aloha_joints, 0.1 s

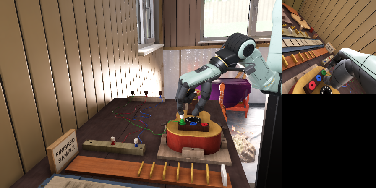R joints -5 -1 128 -23 -84 20, 556 -29 143, 16 -13 -98, 91 -37 20, 14, tips 19 34 149, 20 82 150, 8 53 90, -13 49 80. Torso joints 710. Base. Camera 1000 447 397, -47 -84 -28, -87 50 -5
[-0.090, -0.024, 2.241, -0.402, -1.459, 0.344, 0.12, 0.019, 0.034, 0.149, 0.020, 0.082, 0.150, 0.008, 0.053, 0.090, -0.013, 0.049, 0.080, 0.710, 0.000, 0.000, 0.000]

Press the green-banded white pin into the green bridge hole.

[-0.092, -0.029, 2.228, -0.395, -1.470, 0.347, 0.09, 0.020, 0.034, 0.149, 0.021, 0.073, 0.149, 0.008, 0.053, 0.089, -0.013, 0.049, 0.079, 0.709, 0.000, 0.000, 0.000]
